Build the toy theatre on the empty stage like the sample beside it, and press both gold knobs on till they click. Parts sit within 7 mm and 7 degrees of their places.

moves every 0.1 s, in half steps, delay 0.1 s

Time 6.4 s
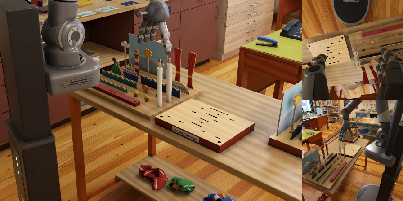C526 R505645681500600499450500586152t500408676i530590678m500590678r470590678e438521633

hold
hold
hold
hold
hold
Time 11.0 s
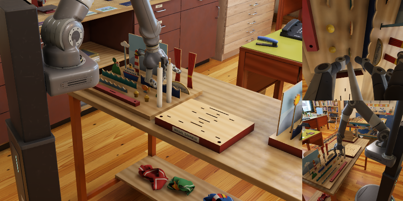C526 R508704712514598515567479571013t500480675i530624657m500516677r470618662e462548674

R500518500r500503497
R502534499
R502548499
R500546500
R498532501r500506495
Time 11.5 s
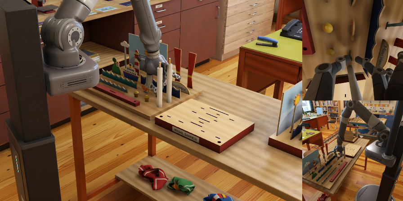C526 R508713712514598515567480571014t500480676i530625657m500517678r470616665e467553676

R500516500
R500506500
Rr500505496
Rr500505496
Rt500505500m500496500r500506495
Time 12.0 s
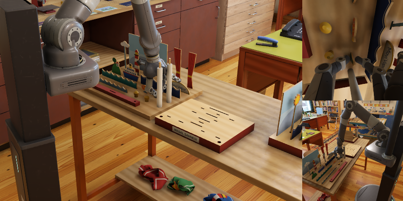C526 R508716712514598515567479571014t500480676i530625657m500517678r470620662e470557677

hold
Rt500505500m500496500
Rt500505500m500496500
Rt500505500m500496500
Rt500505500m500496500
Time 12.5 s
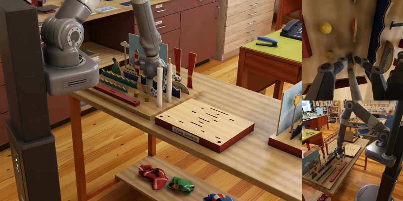C526 R508716712514598515567479571003t500486676i530625657m500513678r470624657e470557677

Rt500506497i500499501m500491496r500499500
Rt500516491i500494505m500474486r500496503
Rt500526484i500493506m500460473r500493506
Rt500528483i500492506m500457471r500492506
R500496500t500528484i500492506r500492506
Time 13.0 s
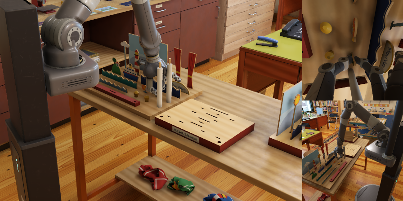C526 R508716712514598515567479571000t500489675i530620661m500511677r470621660e470557677

R500490500i500492506r500492506
R502482499i500492505r500492505
R502474499i500492505r500492505
R500474500i500492505r500492505
R498482501i500492505r500492505
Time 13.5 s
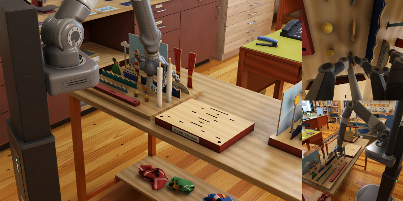C526 R508712712514598515567479571000t500489675i530608669m500511677r470608669e468554676

R500492500i500492504r500492505
R499498498i500492504r500493504
hold
hold
hold
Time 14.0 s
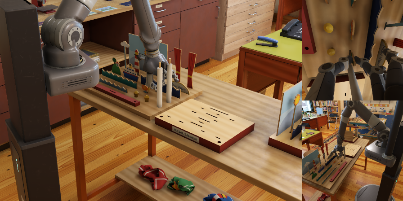C526 R508710712514598515567479571000t500489675i530597675m500511677r470598676e466552675

R496490502
R490476502
R481460501
R476446499
R467428494e430448483
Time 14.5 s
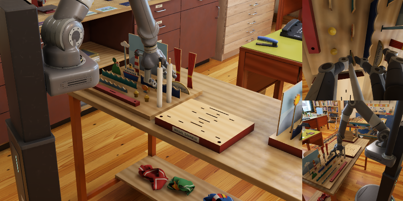C526 R505703712514598515567479571000t500489675i530596676m500511677r470597676e462548674

R460414492e415440472
R457406485
R463406474
R474408459
R483416442
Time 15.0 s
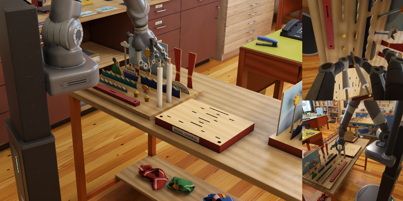C526 R494678707515598516567478571000t500489675i530596676m500511677r470597676e441532663

R498432425
R516450411496500502500
R531470405
R542490403
R553510407
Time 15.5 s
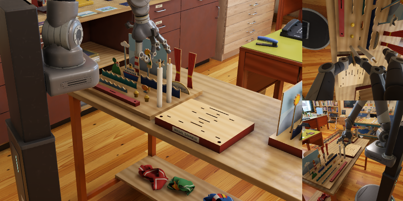C526 R496664687514598515567479571000t500489675i530596676m500510677r470597676e434521640

R560526413496500502500
R561542423
R563552431
R560562436e583530522
R556568442e590536515
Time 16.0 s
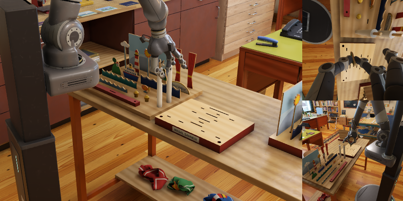C526 R512672665513598514567481572000t500489675i530596676m500510677r470597676e447524640

R550576447500498500500e597542499
R546580453
R540578460
R534572467
R524558475
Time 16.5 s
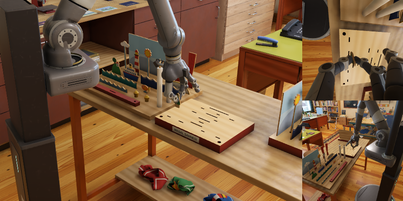C526 R526694651512598514567482572000t500489675i530596676m500510677r470597676e474537640

R517544482
R508530493
R504520498
R500510500499500498500
R500504500
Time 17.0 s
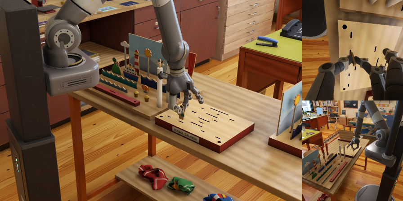C526 R530706647513598514567481572000t500489675i530596676m500510677r470597676e487545633

R500502500
hold
hold
hold
R498502501
R496506500
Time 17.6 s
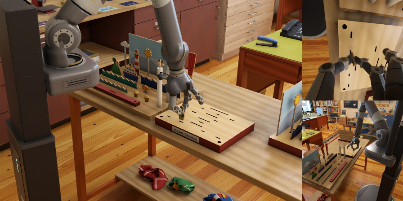C526 R530706647513598514567481572000t500489675i530596676m500510677r470597676e487546632

R497514499
R500520500
R500524500
R500524500
R500516500
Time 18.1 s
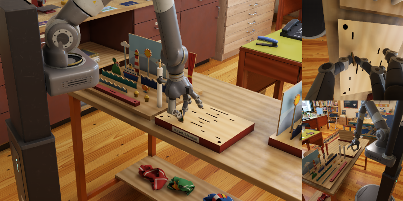C526 R530711647513598513567481572000t500489675i530596676m500510677r470597676e491549629

R500508500
hold
hold
Rt500514493m500476488
Rt500501500m500499500
Rt500499500m500501500
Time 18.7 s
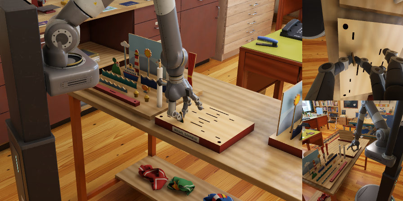C526 R530713647513598514567481572000t500489675i530596676m500511677r470597676e493551628

Rt500497500m500502500
Rt500496499m500502499
hold
Rt500498500
Rt500497501i500512494m500501501r500511494
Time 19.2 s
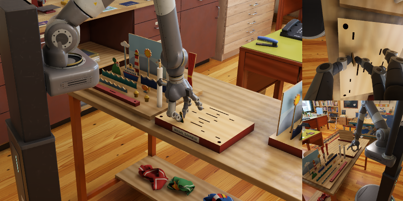C526 R530713647513598514567481572006t500485674i530596676m500514677r470597676e493551627

R500494500t500497501i500519489m500502501r500516490
R501482502t500497501i500519489r500516490
R498470501i500515489r500515489
R498462501i500511491r500513490
R498462501i500508493
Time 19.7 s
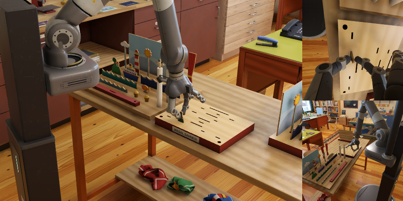C526 R530708647513598514567481572011t500482675i530618663m500516678r470617663e490548630

R494468507r500506495
R485464515
R476454525
R466440533t500498500m500501500
R458428541
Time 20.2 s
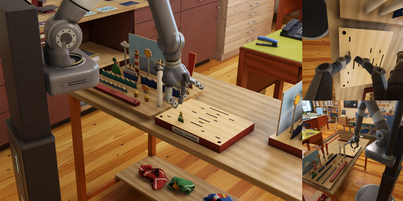C526 R526696651513598514567481572011t500482675i530624657m500516678r470624657e479539636

R454424547500500500500
R452424547
R451428548502500499500
R448430552504500498500
R443438556504500498500
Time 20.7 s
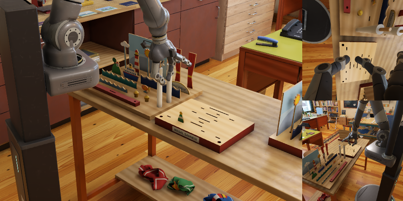C526 R514677663514598515567479572014t500480675i530624657m500517678r470624657e452526641

R437454562503500497500
R433472568505500496500
R433490575505502496500
R439510579505502496500
R453530586505500496500
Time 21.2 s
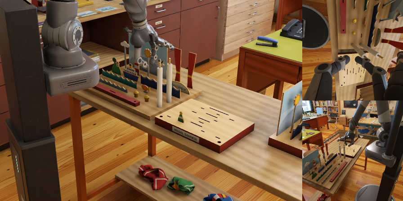C526 R495667682519596519566473570014t500480675i530624657m500517678r470624657e434521635

R466546585504500498500
R480556584
R491564579502500499500
R499568578504500498500
R503570576
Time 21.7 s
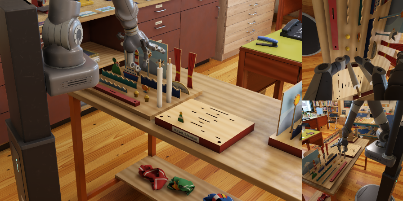C526 R488682705521596520566471570014t500480675i530624657m500517678r470624657e437528656

R508572572
R510570567
R510564561
R509552548
R507538534
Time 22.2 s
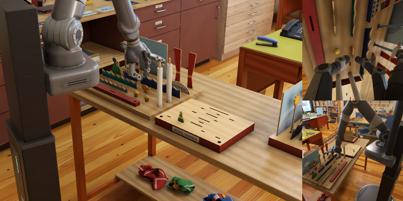C526 R489701724521596521566470569014t500480675i530624657m500517678r470624657e446544677

R506528521
R506520509
R503512501
hold
hold
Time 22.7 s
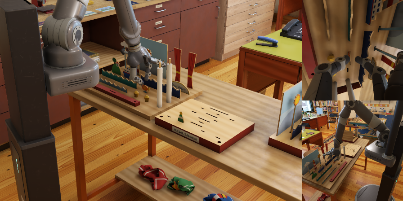C526 R490707728521595522566470569014t500480675i530624657m500517678r470624657e449550683

hold
R502510499
R502522499
R500534500
R500538500
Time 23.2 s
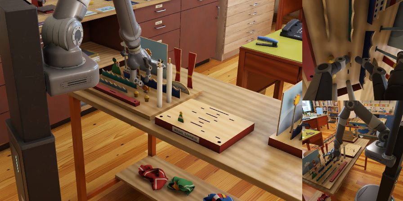C526 R490710728521595522566470569014t500480675i530624657m500517678r470624657e451552684

R500532500
R499520498
R500508500
hold
hold
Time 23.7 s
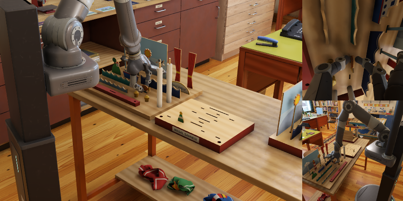C526 R490716728521595522566470569014t500480675i530624657m500517678r470624657e456557686

Rt500503500m500497500
Rt500504500m500496500
Rm500496500
Rt500504500m500496500
Rt500504500m500496500
Rt500504500m500496500
Rt500499500m500499500
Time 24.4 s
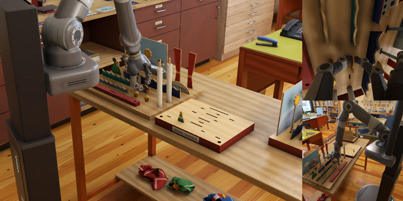C526 R490716728521595522566470569004t500485676i530624657m500512678r470624657e456557686

Rt500510496i500497502m500483492r500497503
Rt500521489i500493506m500467481r500493506
Rt500530483i500492506m500458471
Ri500492506m500460473r500492506
R500494500i500492506m500459472r500492506
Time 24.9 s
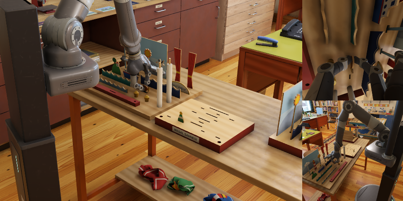C526 R490716728521595522566470569000t500487675i530618662m500509677r470619662e456557686

R500486500i500492505r500492506
R500476500i500492505r500492505
R502472499i500492505r500492505
R502478499i500492505r500492505
R500488500i500492504r500492505
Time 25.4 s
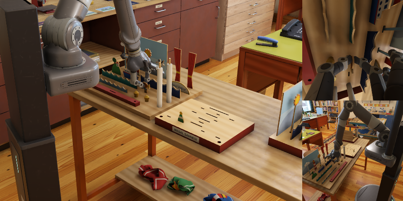C526 R490712728521595522566470569000t500487674i530606670m500509677r470607670e453554684

R500494500i500491504r500494503
hold
hold
Ri500498501r500497501
R500498500
R498490494i500499501m500459473r500496501
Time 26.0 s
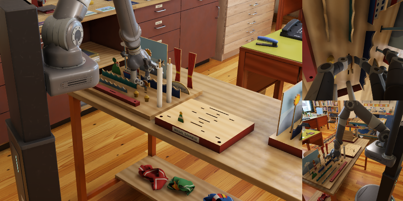C526 R490710728521595522566470569000t500487674i530595675m500509677r470598675e452552684

R497480486
R496464476
R496450463
R495436450
R495424439
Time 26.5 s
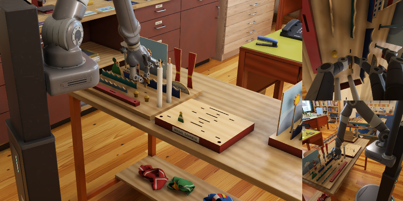C526 R489702723521595522566470569000t500487674i530595676m500509677r470594676e450545678

R496420432
R497422430
R503424428
R507426426
R514430423497500503500
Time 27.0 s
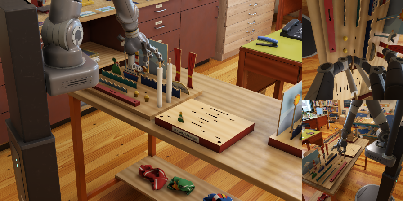C526 R489681705521595523565469569000t500487674i530594676m500509677r470594676e440528655

R523438419
R537454416
R551472412496500502500
R564492418495500504500
R570510424495500504500e534508510
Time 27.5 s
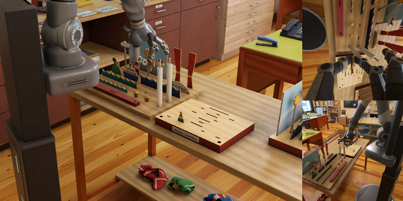C526 R495666684520596522566470569000t500487674i530594676m500508677r470594676e435520633

R575526429495500504500
R573534431495500504500
R572542432
R568548433496500502500
R564554435
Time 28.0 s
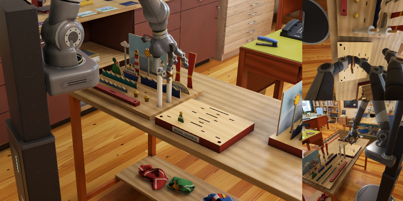C526 R516673662515597519567476571000t500487674i530594676m500508677r470594676e450525638

R560556436498500501500
R560556436
R560558436
R561558438
R560558441
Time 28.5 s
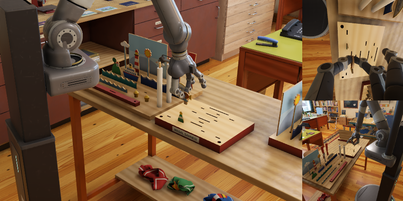C526 R532687646514598517567478571000t500487674i530594676m500508677r470594676e475536635

R552552447e561548475
R544544454e550542480
R533534465e537532480
R522526476e527524482
R511520489e516518487
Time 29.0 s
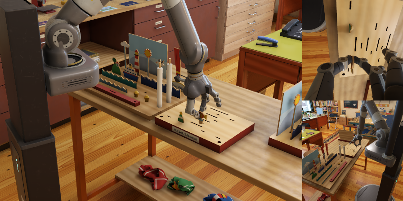C526 R548702631514598517567478571000t500487674i530594676m500508677r470594676e491548628

R505516496e511512491
R500510500e507508495
R500504500e503502497
Re502502499
hold
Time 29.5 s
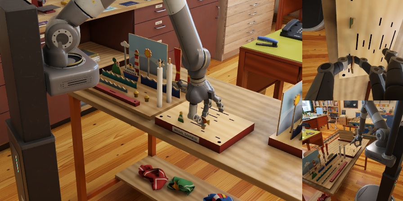C526 R549706629514598517567478571000t500487674i530594676m500508677r470594676e494552626

hold
R500502500
R500506500
R500514500
R499522498
R499526498
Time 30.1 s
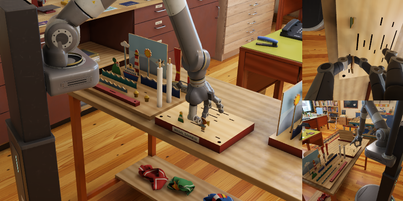C526 R549708629514598517567478571000t500487674i530594676m500508677r470594676e495553626

R500522500
R500514500
R500508500
hold
hold
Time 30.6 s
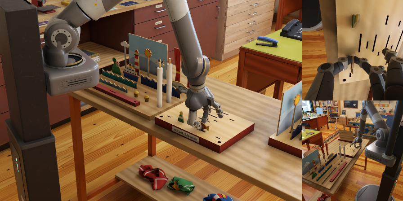C526 R549713629514598517567478571000t500487674i530594676m500508677r470594676e498556623

hold
Rt500515493m500478489
Rt500499500m500499500
Rt500498500m500501500
Rt500497500m500502500
Rt500497500m500502500
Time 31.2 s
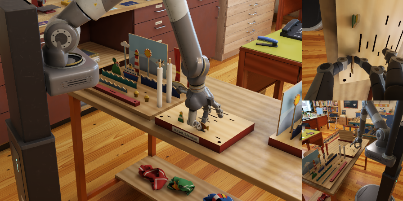C526 R549713629514598517567478571001t500486675i530594676m500510677r470594676e498556623

Ri500502499m500503500r500502499
hold
Ri500513493m500503500r500513494
R500494500i500517491m500503500r500520489
R500482500t500499501i500516490
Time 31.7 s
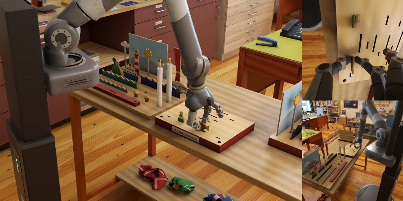C526 R549713629514598517567478571008t500483675i530598674m500514677r470598674e498556623

R498470501t500498501i500515490m500502501r500515489
R494464502i500513490r500512491
R486464512i500510492
R473466530r500505496
R465472542
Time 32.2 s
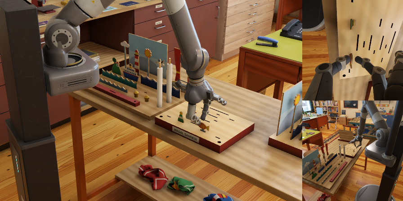C526 R548705630514597517567478571012t500481676i530622659m500517678r470623658e493550626

R462480546i500501499
R469488536
R479492524
R490496513
R496498506
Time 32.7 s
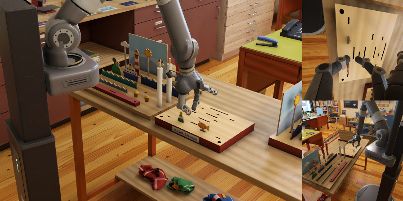C526 R540700639515597517567478571013t500481676i530624657m500517678r470624657e486544631

hold
hold
Rm500501500
Rt500489504i500496504m500511503r500495504
Rt500465508i500485512m500531506r500485512
Rt500446505i500474518m500551505r500474517
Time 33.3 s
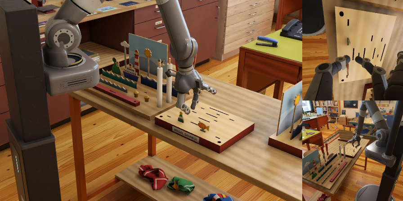C526 R539700641514598517567478571013t500481676i530624657m500518678r470624657e485544631

Rt500440497i500474516m500557498r500473516
Ri500480510m500540494r500480510
Rm500525494
Rt500486495i500495502m500511496
Rt500492497
